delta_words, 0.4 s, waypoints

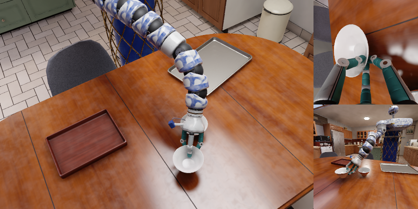R 62 965 542, -15 75 -64, 18 66 73, 0, tips 0 -9 146, 4 4 145, -6 4 146. Camera 1027, -5 77 64, 100 7 0

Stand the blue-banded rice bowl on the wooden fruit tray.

R left 137 up 28 away 10 cw 26 open 37t500527481i469481469m533480468
